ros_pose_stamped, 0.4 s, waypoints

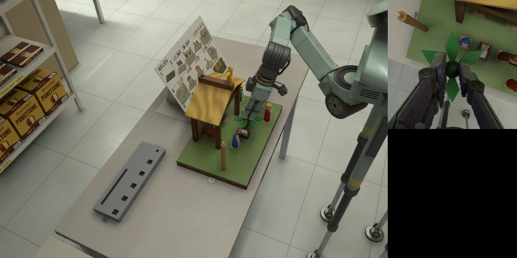R 515 220 247, 24 14 -96, 35 -94 -5, 16. Base. Camera 238 1056 1142, 35 -57 -74, -89 -45 -7
pose: {position: {x: 0.5154, y: 0.2197, z: 0.2469}, orientation: {x: -0.975, y: -0.171, z: -0.134, w: 0.050}}
gripper: {position: 0.0157}
base: {forward: 0.0000, left: 0.0000, turn_left: 0.000}

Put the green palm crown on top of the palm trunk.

pose: {position: {x: 0.5476, y: 0.3171, z: 0.2452}, orientation: {x: -0.952, y: -0.253, z: -0.162, w: 0.053}}
gripper: {position: 0.0002}
base: {forward: 0.0001, left: -0.0002, turn_left: 0.000}
